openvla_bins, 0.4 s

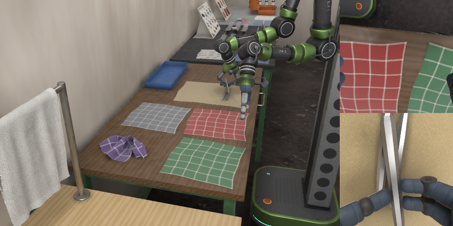R 319 -152 1858, -11 86 50, -99 -13 0, 9, tips 0 -14 128, 12 12 130, -12 12 130. L 308 -18 1365, 3 89 45, -28 44 -86, 126, tips 0 75 145, 12 -74 147, -12 -74 147. Base. Camera 1585, -3 -89 -45

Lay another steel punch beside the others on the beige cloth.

126 143 118 122 157 129 0 128 128 128 128 128 128 128 128 128 128 128 128 128 128 128 255 128 128 128 128 128 128 128 128 128 128 128 128
